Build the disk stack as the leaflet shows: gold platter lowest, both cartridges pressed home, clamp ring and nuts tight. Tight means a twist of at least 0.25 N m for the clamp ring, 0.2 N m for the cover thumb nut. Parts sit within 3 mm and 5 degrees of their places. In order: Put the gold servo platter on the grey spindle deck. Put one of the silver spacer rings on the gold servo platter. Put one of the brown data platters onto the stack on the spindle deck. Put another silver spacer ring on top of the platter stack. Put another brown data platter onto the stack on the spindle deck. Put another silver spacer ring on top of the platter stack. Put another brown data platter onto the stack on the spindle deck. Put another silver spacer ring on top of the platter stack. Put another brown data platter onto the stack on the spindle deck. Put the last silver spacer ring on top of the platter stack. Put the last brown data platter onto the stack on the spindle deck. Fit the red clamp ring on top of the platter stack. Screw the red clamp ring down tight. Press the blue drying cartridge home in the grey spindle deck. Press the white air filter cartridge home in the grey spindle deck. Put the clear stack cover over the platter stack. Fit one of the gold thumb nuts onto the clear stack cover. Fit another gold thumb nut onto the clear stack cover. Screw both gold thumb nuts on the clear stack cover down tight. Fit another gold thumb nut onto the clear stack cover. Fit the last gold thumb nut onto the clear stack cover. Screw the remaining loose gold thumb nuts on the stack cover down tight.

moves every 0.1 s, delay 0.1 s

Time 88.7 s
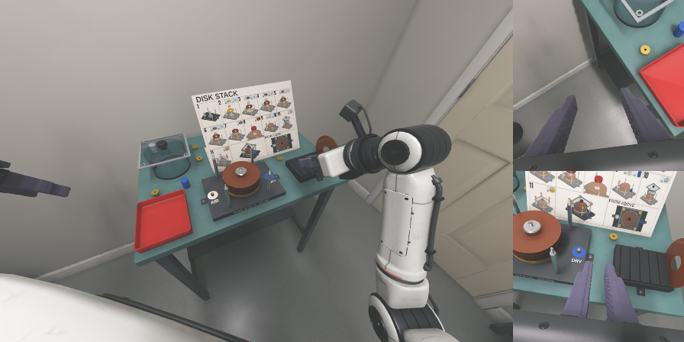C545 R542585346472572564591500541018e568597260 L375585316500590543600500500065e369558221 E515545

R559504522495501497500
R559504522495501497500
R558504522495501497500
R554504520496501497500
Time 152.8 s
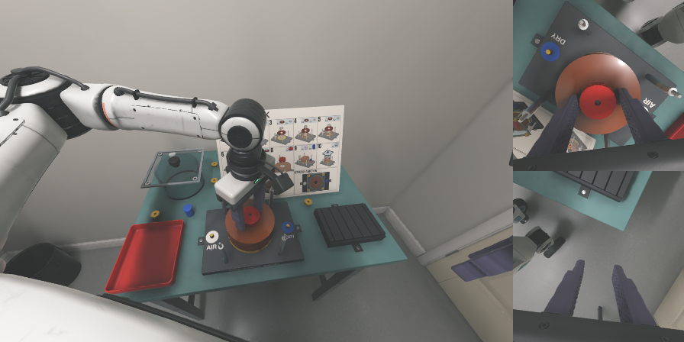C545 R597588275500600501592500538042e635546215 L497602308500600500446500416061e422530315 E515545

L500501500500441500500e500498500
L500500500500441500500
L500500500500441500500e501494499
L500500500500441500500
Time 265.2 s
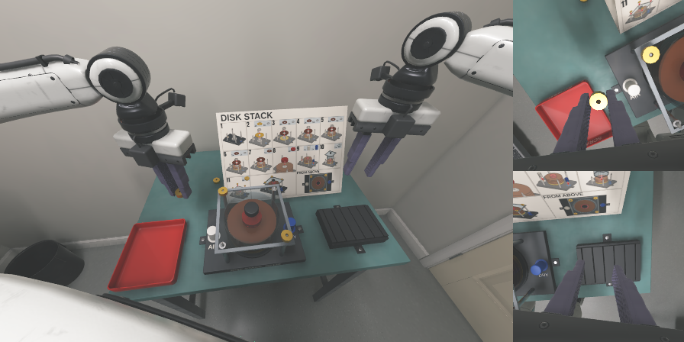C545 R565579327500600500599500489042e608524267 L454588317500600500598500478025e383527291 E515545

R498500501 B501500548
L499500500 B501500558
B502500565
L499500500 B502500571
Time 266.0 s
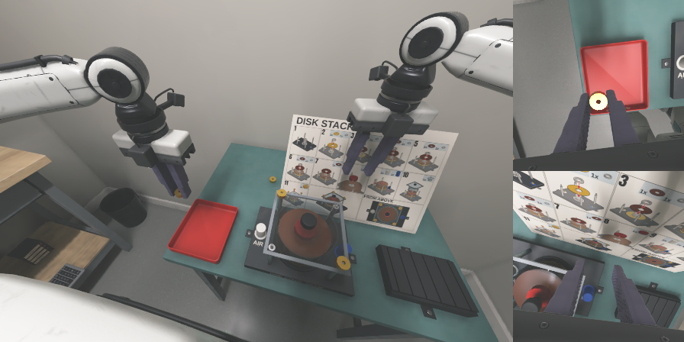C545 R564579327500600500599500489042e608524268 L453588317500600500598500478025e383527291 E515545

B502500566
B502500558
B501500549
B501500538
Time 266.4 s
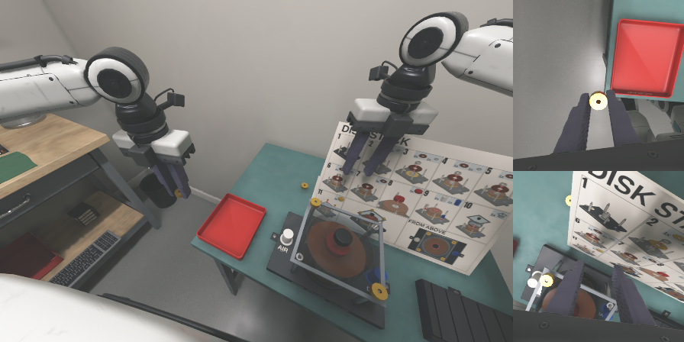C545 R564579327500600500599500489042e608524267 L453588317500600500598500478025e383527291 E515545

R501500499 B501500526
L501500500 B500500513
R502500499 L502500500
R501500499
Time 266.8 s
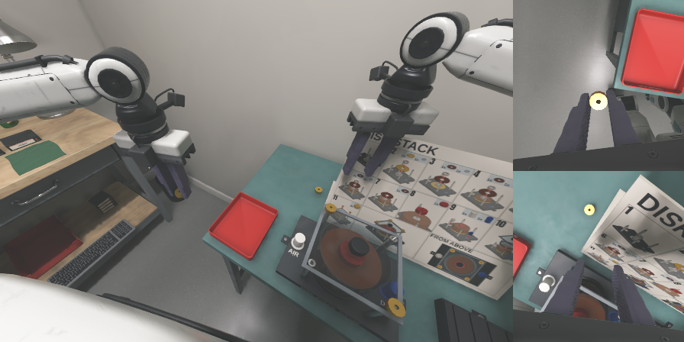C545 R565579327500600500599500489042e609524267 L454588317500600500598500478025e383527291 E515545

hold
hold
hold
hold
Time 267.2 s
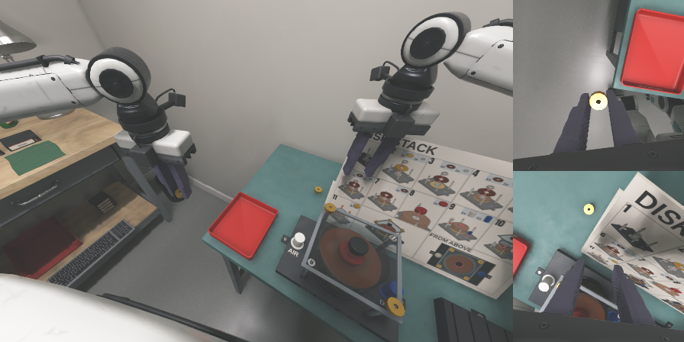C545 R565579327500600500599500489042e609524267 L454588317500600500598500478025e383527291 E515545

R500500500500501500500 L501500499
R497502503501506500500 L506499497500498500500
R493506508502513499500 L513498494500495500500
R488511514504525498500 L524496488500491500500
R484514519506535497500 L535494483500487500500
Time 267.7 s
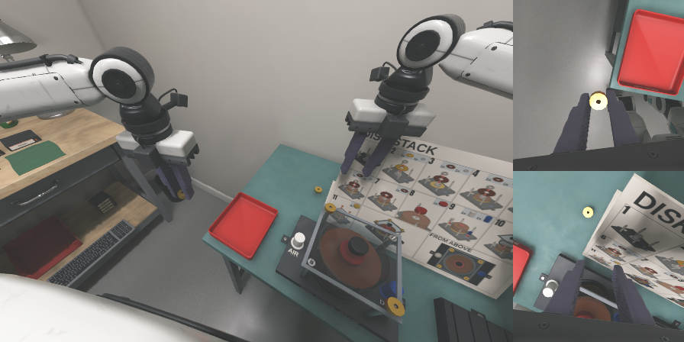C545 R563581329501600502597499474042e606524270 L458587315500600500599500483025e387526295 E515545

R483514519506536497500 L545493479500483500500
R485513518505533498500e481499513 L551492475500481499500e542479526
R490510514504525498500 L553492474500480499500
R492507510503518498500 L553492474499479499500
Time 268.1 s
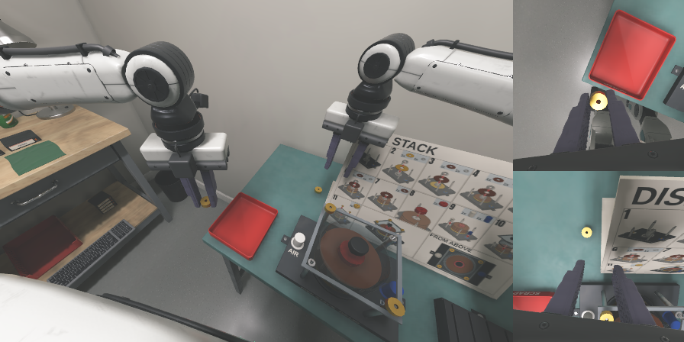C545 R556587337508599507572499430042e598524275 L478584305499600501600501509025e406517306 E515545

R491511509502518498500 L554491474499479499500
R490516511503520497500 L554491474500479499500
R492516509502517497500 L554492474500479499500e559478504
R494513507502513498500 L553492474500480499500e558478498
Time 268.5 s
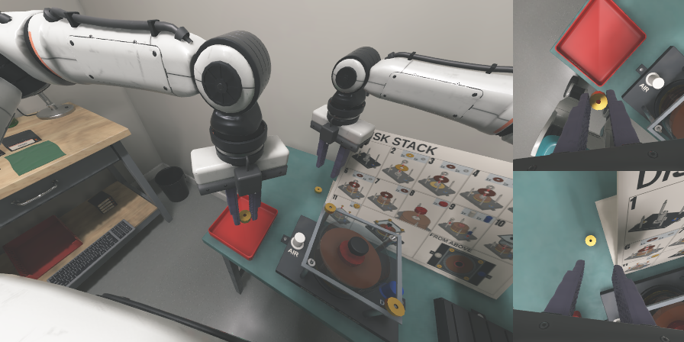C545 R552592342514599508550499413042e590527280 L501580293499600500592501539025e432508311 E515545

R495512506502511499500 L553491475500480499500
R496513506501511499500 L551492476500480499500
R500515506501512498500 L542499480500484499500
R506519507501516497500 L532506485500488498500
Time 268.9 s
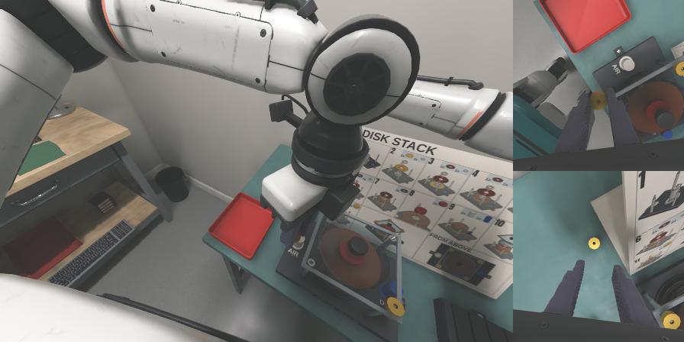C545 R550598344518598506533500406042e585530282 L523578283499600500577501564025e455502308 E515545

R513528509501524496500 L519511492500493498500
R517537511500530495500 L507512498500497499500
R515539510500527495500 L502508500
R511535507501519496500 L500503500
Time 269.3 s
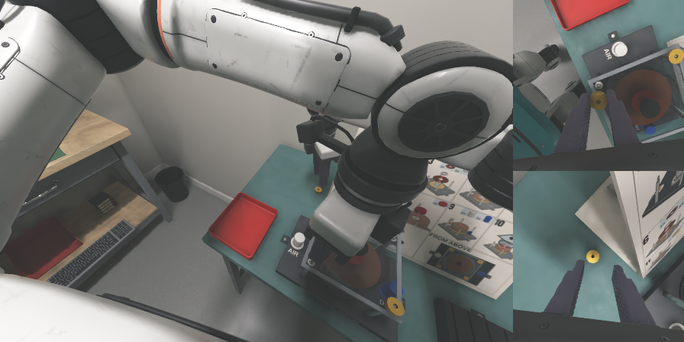C545 R556611348525597498496499400042e575539286 L530582279500600500570500571025e461504307 E515545

R507526504502511498500e488511503
R503517502e495506502
R500508501
R499503500500500500500
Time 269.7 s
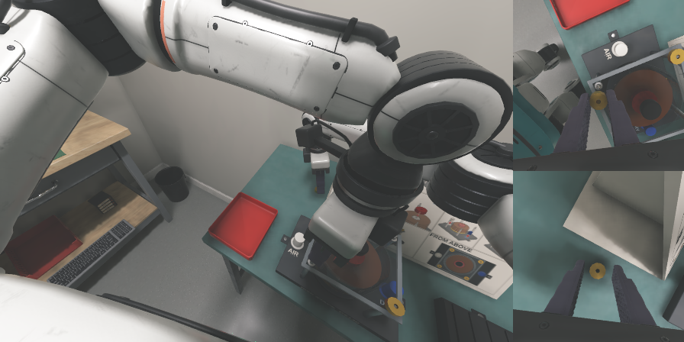C545 R558621350527596495482500402042e572542286 L530582279500600500571500571025e461504307 E515545

R500499500
hold
R500500500 L499500500
R500504500 L495501502500502500500e496497501
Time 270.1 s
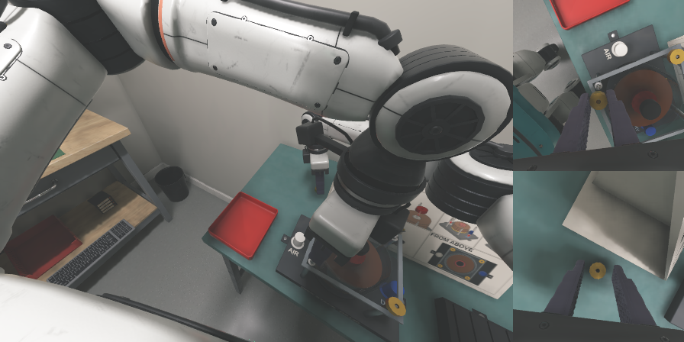C545 R558621350527596495482500402042e572542286 L530581279500600500571500571025e461503307 E515545

R500508500 L488502504500505500500
R501510500 L478503507500510500500
R501510500500500500460 L468504510500515500500
R500506500500500500460 L458505514500520500500
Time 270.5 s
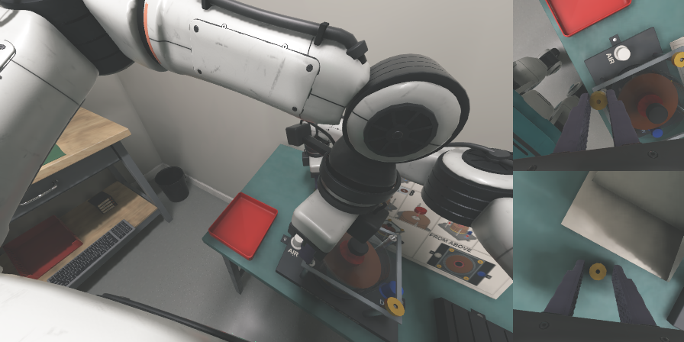C545 R558625350527596495482500402042e571545286 L523583282500600500578500562025e451505310 E515545

R500502500500500500460 L451506515500523501500
L448506516500524501500
R500500500500500500460 L449506516500524501500
L455505514500522501500e451513495
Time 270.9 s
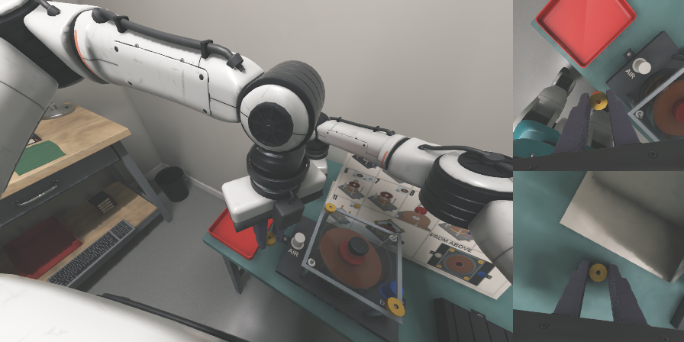C545 R559626350527596495482500402024e571545286 L504586287501600500593499537025e433510312 E515545

L463505512500518501500e460509492
L474503508500512502500
R501498500 L484502505500507501500
R500492500500499500500 L493501502
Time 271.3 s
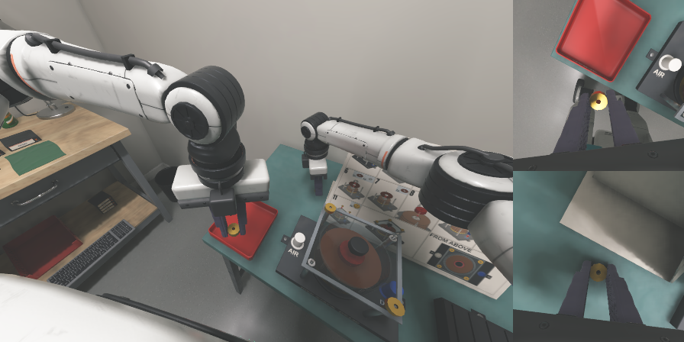C545 R558626350527596495482500402023e571545286 L487588293500600500600500509025e414516309 E515545

R498485499500496500500 L498500501500501501500
R493474494500486500500
R487467489500474500500
R482468484499464500500
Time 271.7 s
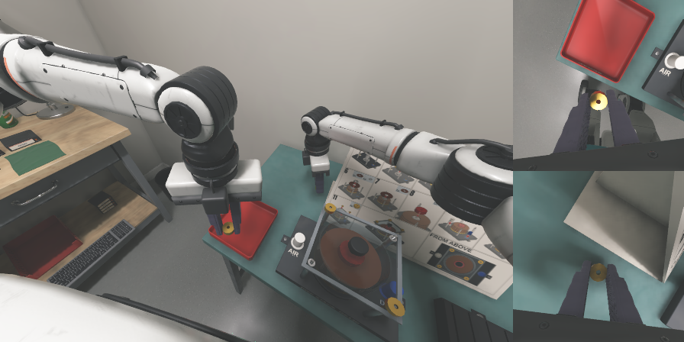C545 R556618348527596500497501400023e579538285 L486588293499600500600501507025e413516309 E515545

R478474482499459500500
R479477481499457500500e525480489
R482479481499458500500e524481488
R490483483499464500500e521486489
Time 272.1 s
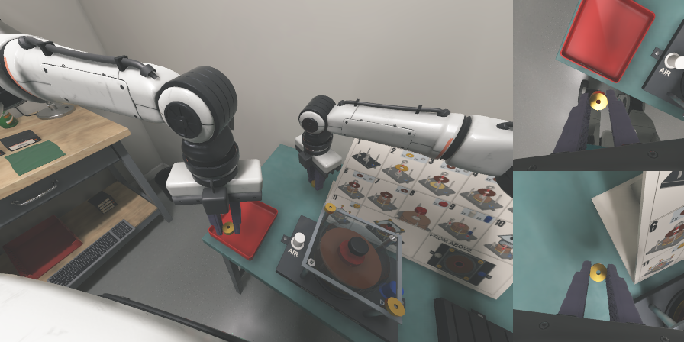C545 R548606340523596516556501417023e590530280 L486588293499600500600501507025e413516309 E515545

R497486486499471500500
R503489488499477500500
R507489488499479500500
R511486485499472500500
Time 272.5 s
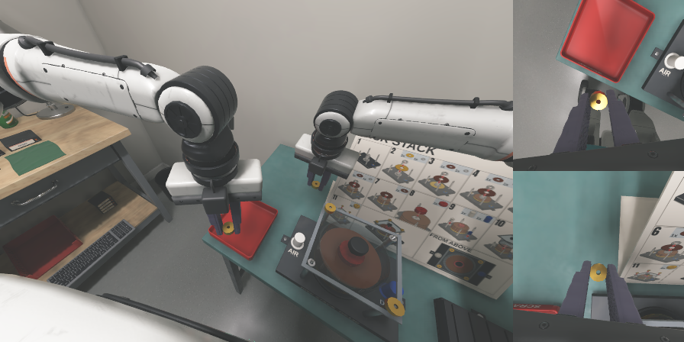C545 R547600334515596524585500448023e600527275 L486588293499600500600501507025e413516309 E515545

R515482480500463500500
R518479477500458500500e539493464
R518479476499457500500
R517479476499456500500
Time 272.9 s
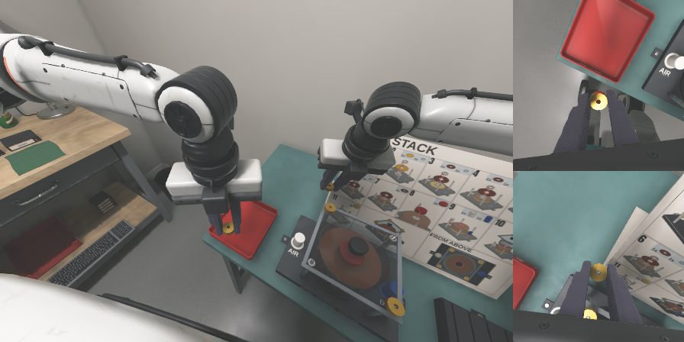C545 R554592326500596528600500501023e616524260 L486588293499600500600501507025e413516309 E515545

R517479476499456500500
R518481476499456500500
R517483475500456499500e517503472
R517487476500456499500e513501476
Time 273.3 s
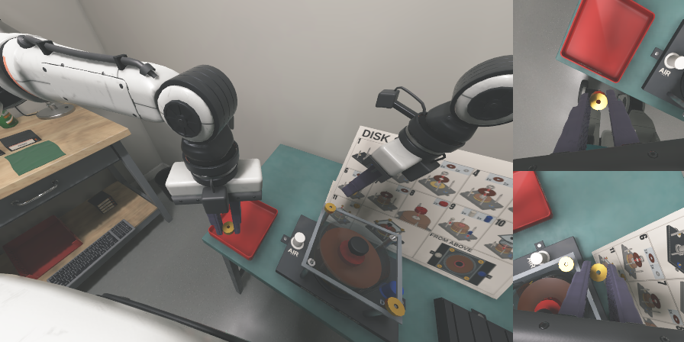C545 R561583315482596521578501562023e626527245 L486588293499600500600501507025e413515309 E515545

R517489476500456499500
R517491476500456500500
R517493476500456500500
R518495476500456500500
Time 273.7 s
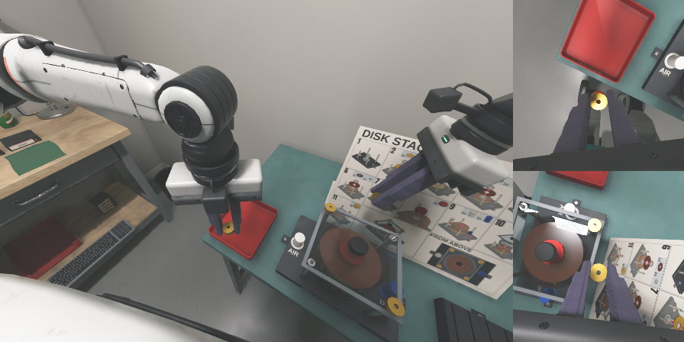C545 R569578304473596507524500597023e629529239 L486588293499600500600501507025e413516309 E515545

R518495476500456499500
R517500478500460499500e500501500
R514505482500467500500e501502498
R509511489500479500500e501503498
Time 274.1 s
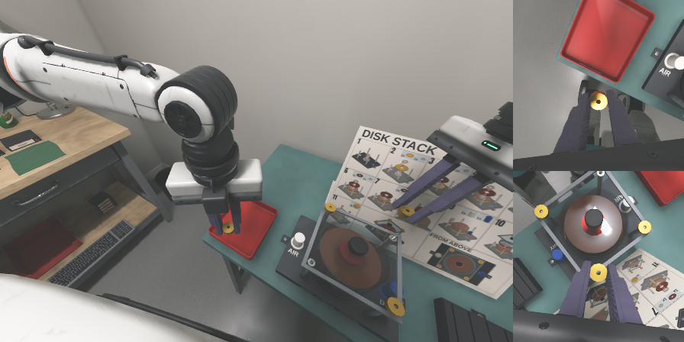C545 R575577295474596492469500595023e630530238 L486588293499600500600501507025e413516309 E515545

R504514495500490500500
R501509499
hold
hold
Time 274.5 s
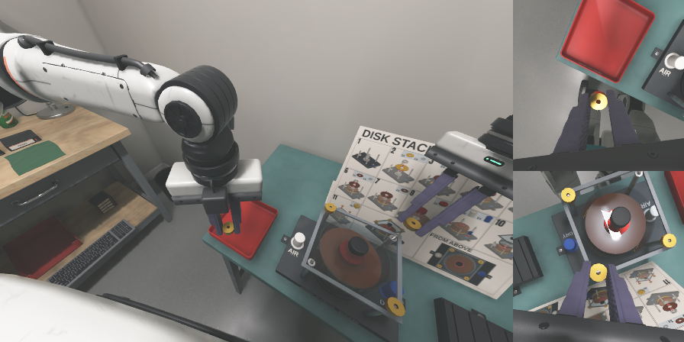C545 R578582292476596486450500587023e630531237 L486588293499600500600501507025e413515309 E515545

R500500500
R500501500 L501500499
R500506500 L506501498
R500513500 L514501496
R500520500 L525502493
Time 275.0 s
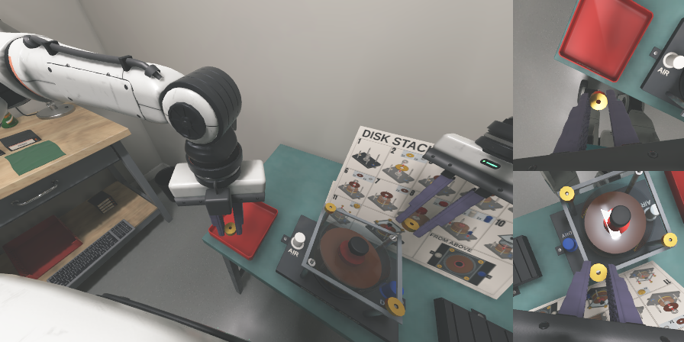C545 R578584292476596487451500587023e631532237 L489588292499600500600501507025e417515311 E515545

R500524500 L533503490500500499500
R500519500 L536503489
R500512500 L536503488
R500510500 L536504488
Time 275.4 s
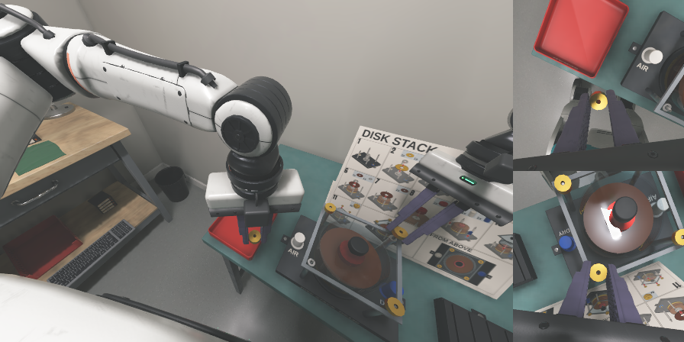C545 R578593292476596486451500587023e631536236 L504589288499600500600501507025e434514314 E515545

R500509500 L536504489e540497500
R500505500 L536503489e539496497
L536503489
L534503490
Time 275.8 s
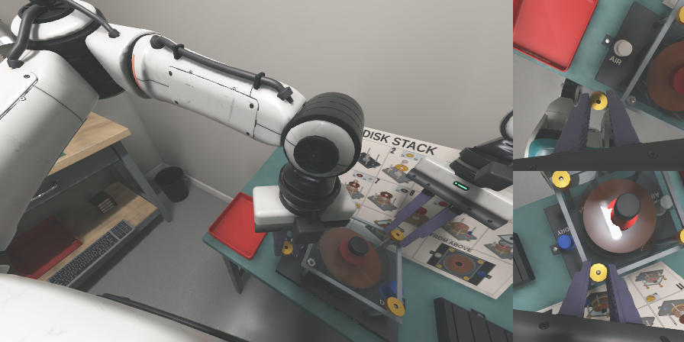C545 R578595292476596486451500587023e631536236 L518591283499600500600501507025e448513314 E515545

L530503491
L520504494
L510506497
L504508499
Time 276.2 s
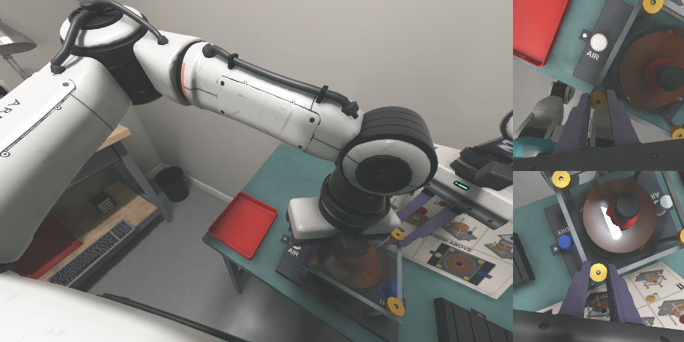C545 R578595292476596486451500587023e631536236 L529593280500600500600500507025e462514312 E515545

L501511500
R500502500500500500500 L501512500
hold
hold
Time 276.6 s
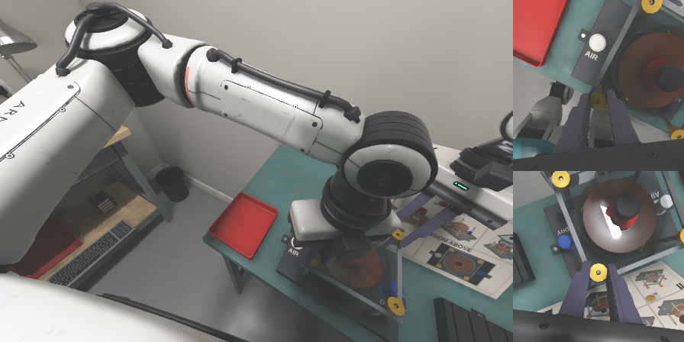C545 R578595292476596487451500587023e631536236 L529593280500600500600500508025e462515312 E515545

hold
L501503500
L500490500
L499475501
